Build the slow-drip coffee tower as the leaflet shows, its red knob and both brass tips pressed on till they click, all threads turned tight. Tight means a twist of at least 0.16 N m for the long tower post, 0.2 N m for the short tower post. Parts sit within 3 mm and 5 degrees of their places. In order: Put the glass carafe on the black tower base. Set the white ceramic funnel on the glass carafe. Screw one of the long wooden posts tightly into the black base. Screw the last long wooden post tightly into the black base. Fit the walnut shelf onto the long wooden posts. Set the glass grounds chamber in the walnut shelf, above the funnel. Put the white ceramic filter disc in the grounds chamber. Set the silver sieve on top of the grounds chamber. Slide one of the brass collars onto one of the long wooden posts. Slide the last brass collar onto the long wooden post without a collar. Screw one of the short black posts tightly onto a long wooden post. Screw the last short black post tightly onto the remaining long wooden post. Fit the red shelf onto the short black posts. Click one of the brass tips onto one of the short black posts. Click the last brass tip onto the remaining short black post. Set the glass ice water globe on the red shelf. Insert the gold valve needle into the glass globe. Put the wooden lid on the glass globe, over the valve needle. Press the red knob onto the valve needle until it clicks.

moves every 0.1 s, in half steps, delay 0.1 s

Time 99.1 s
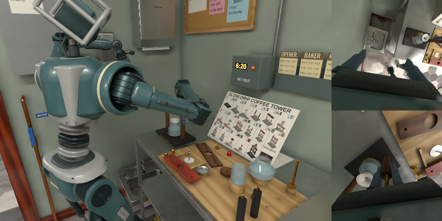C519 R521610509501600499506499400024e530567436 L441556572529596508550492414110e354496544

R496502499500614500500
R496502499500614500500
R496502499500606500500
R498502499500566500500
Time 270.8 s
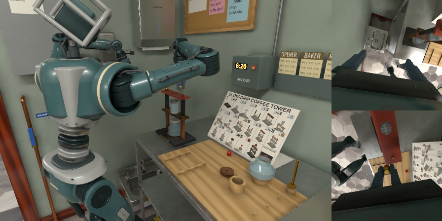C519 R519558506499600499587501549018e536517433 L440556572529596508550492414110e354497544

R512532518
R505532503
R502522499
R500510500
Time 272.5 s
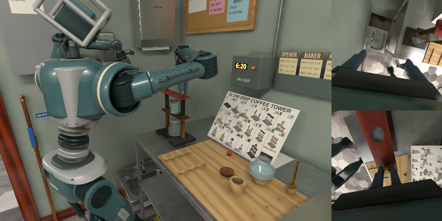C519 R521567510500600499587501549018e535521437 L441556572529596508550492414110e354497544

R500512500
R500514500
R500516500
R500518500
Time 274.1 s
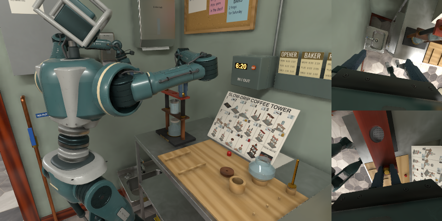C519 R521570510500600499587500549018e536522437 L440556572529596508550492414110e354497544

hold
R500502500500500500513
hold
hold
hold
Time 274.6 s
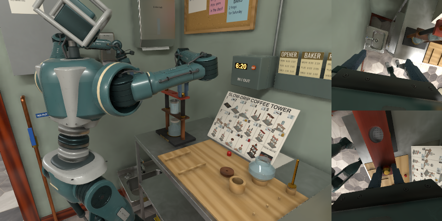C519 R521570510500600500587500549028e536522437 L440556572529596508550492414110e354497544

R498490499
R501466498
R510452486502502501500
R528456466
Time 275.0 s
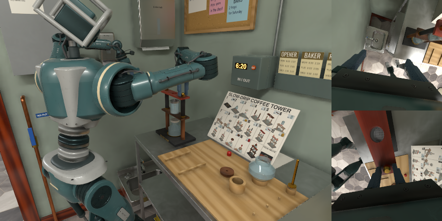C519 R521567510500600499587500549031e535521437 L441556572529596508550492414110e354497544

R549472439503504503507
R568492415505508503500
R581510399505510503509
R583520396505508503500
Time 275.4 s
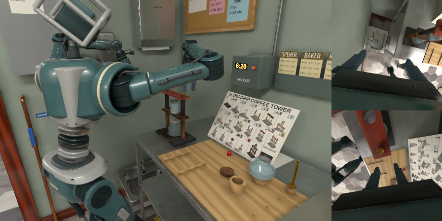C519 R530561498498600502589500546038e539521423 L440556572529596508550492414110e354497544

R581528397505508503507
R581534397505508503500e493524393
R581538397506508502507
R581540399506508502500
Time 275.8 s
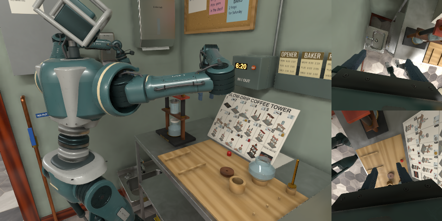C519 R548567476496600507592501540053e540527399 L440556572529596508550492414110e354497544

R580544401506510502507
R579544403506510502500
R580548401506508502500
R578550401506508502500
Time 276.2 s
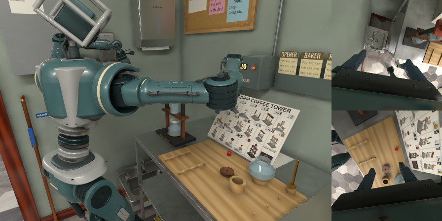C519 R565576454495599512594500534067e535533381 L440556572529596508550492414110e354497544

R578554403506508502500
R577556406506508502500
R574560410506508502500
R568564415504508499500
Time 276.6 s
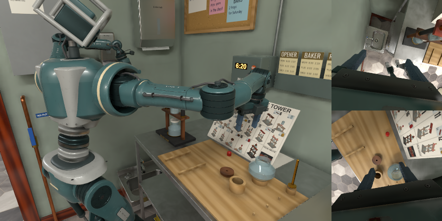C519 R579585436494599516596501529067e531536372 L440556572529596508550492414110e354497544

R555564434504506499500
R533556461
R515542483
R503526495
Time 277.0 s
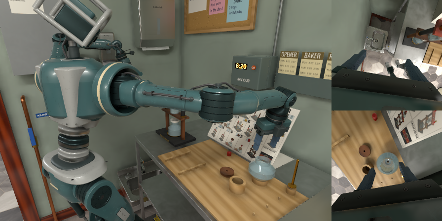C519 R592600419495598520597500524067e530537372 L441556572529596508550492414110e354497544

R500514500
hold
hold
hold
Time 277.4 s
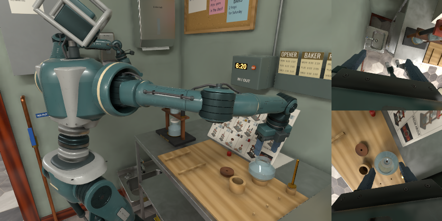C519 R593604419495598520597500525067e531537372 L440556572529596508550492414110e354497544

R497516497500502500500
R493534494
R493540496
R496536499
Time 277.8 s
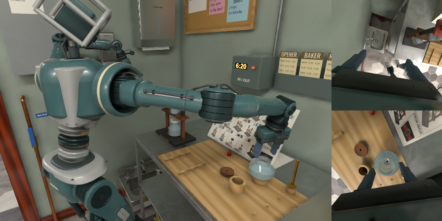C519 R592607418495598520597500524067e531538372 L440556572529596508550492414110e354497544

R500530500
R500524500
R500516500
R500508500
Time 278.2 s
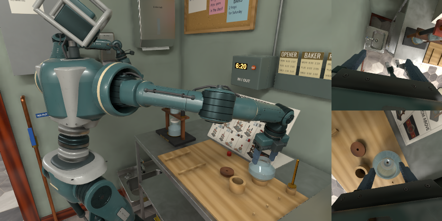C519 R592614418495598520597500524067e531538373 L441556572529596508550492414110e354497544

hold
hold
R500500500500500500477
hold
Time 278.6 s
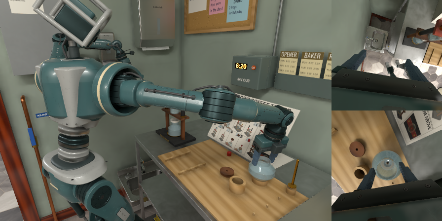C519 R592615418495598520597500524067e531539373 L440556572529596508550492414110e354497544

hold
hold
hold
hold
R500474500
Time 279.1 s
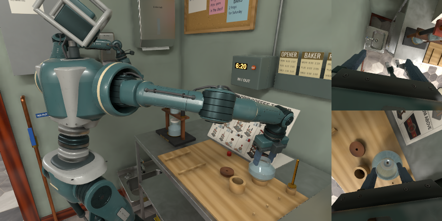C519 R592615418495598520597500524055e531539373 L440556572529596508550492414110e354497544

R498446501
R488414515
R475398531500502500500
R461394552500504500500
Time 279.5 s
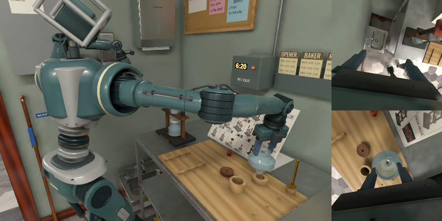C519 R591605419495598520597500524055e530537371 L441556572529596508550492414110e354497544

R452400566500506500500
R442408578
R439414583500504500500
R436420586499506502500
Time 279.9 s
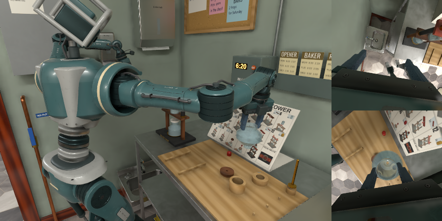C519 R580581434496598520598500520055e529536370 L441556572529596508550492414110e354497544

R436424586499506502500e519482536 Le498500499
R433428590502506501500
R432426594502506501500
R429432595500506500500
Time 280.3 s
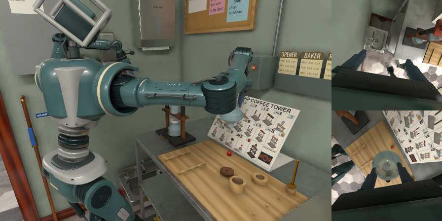C519 R566565453497598520599500515055e533532377 L441556572529596508550492414110e354497544

R430436593500506500500
R427438595500506500500
R429440595500508500500
R429444597500508500500e509456589
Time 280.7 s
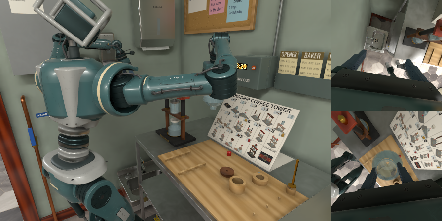C519 R551552473498598520599500511055e538526392 L441556572528596508550492414110e354497544

R427448596499506502500
R426450598502506501500
R426452600502506501500
R423458602500508500500
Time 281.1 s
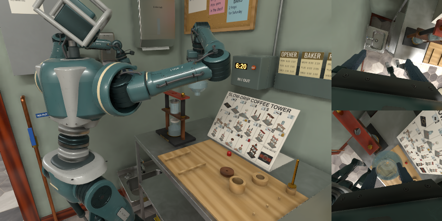C519 R535541494499598520600500506055e539517412 L441556572528596508550492414110e354497544

R423464602500508500500
R423474604500506500500e459460601
R423486602502506501500
R436510586502506499500
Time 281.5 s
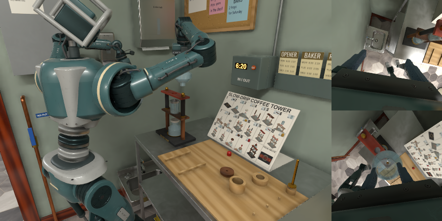C519 R519534516499598519600501501055e533509435 L441556572528596508550492414110e354497544

R452532566501504498500
R474544536500502500500
R490546514
R499534502
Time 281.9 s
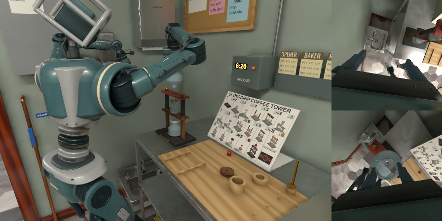C519 R510541528501598519600500498055e526508448 L440556572529596508550492414110e354497544

R502520499
R500508500
R500504500
hold
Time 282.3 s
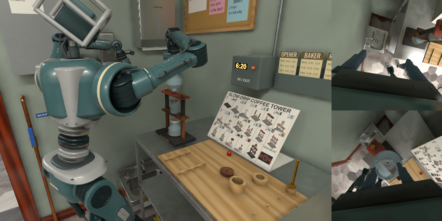C519 R510545528500598519600500498055e528511448 L440556572529596508550492414110e354497544

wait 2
R501500498
R502504499502500501500
R502510499504500501500
R501510498
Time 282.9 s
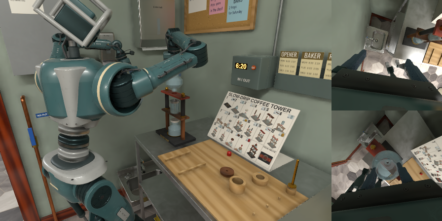C519 R510546528500598520600500498055e528511447 L440556572529596508550492414110e354497544

R500510500
R500510500
R500510500
R500510500
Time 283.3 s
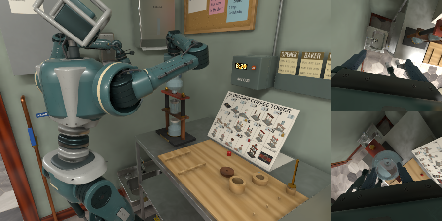C519 R510548528500598521600500498055e529513446 L440556572529596508550492414110e354497544

R500510500
R500510500
R500510500
R500510500
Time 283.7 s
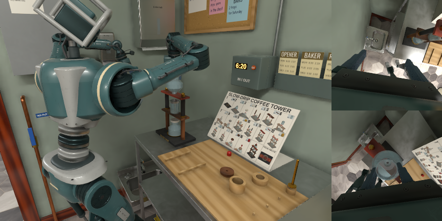C519 R511551528500598521600500498055e529514446 L440556572529596508550492414110e354497544

R500510500
R500510500
R500510500
R501510498
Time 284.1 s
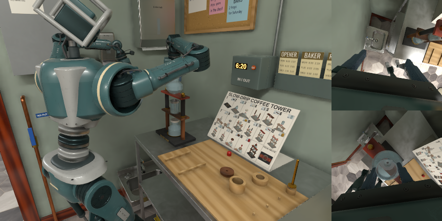C519 R511553528500598521600500498055e530515446 L441556572529596508550492414110e354497544

R499510498
R500500500
hold
hold
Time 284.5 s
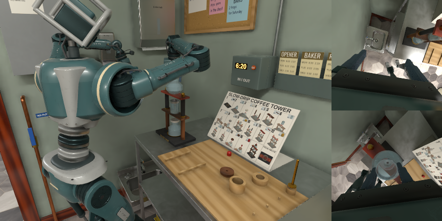C519 R510553528500598522600500498055e530515446 L440556572529596508550492414110e354497544

hold
hold
hold
R500500500500500500512
hold
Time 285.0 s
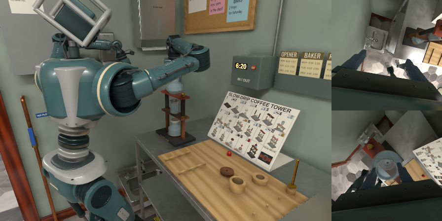C519 R511553528500598521600500498055e530515446 L440556572529596508550492414110e354497544

hold
hold
R500498500
R501480498
R503458497
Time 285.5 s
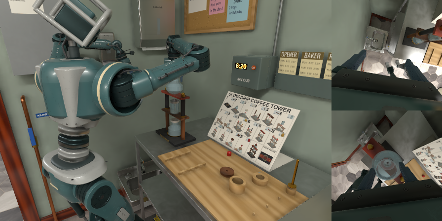C519 R511553528500598521600500498067e530515446 L440556572529596508550492414110e354497544

R516452477502504501500
R535462453504506501494
R561480425506508500500
R579498405508512500488
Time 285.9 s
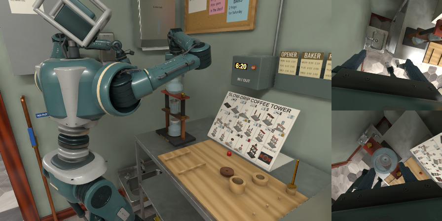C519 R514545523500597522600501496066e531512441 L440556572529596508550492414110e354497544

R585510396508514500500
R586518394509512498493
R586524394509512498500
R586526394509512498494e503534379
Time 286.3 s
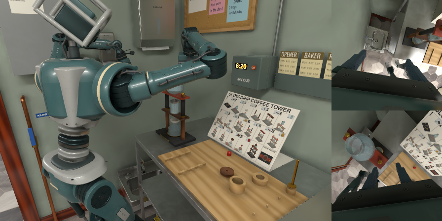C519 R529545505503596528599501488050e539518417 L441556572529596508550492414110e354497544

R585528396506512500500e492532382
R585530396507512498493
R585532398509512498500
R585534396509512498494
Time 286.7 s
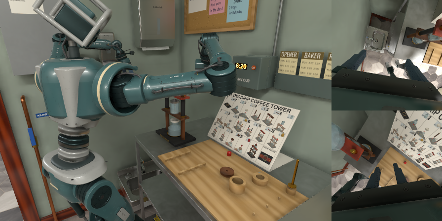C519 R547551483507594533598500479037e538526391 L440556572529596508550492414110e354497544

R585536396507512498500
R585536398507512496493
R585538398509514496500
R585540398509514498500
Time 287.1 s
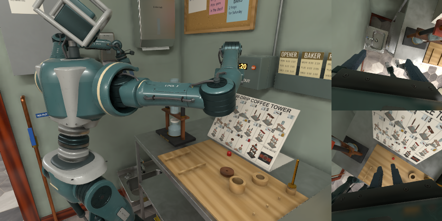C519 R567560458512591539595500470021e531533372 L440556572529596508550492414110e354497544

R585542398507512498500
R583544398507512496500
R583546398507512496500e475514471
R582546400507512496497e482512483
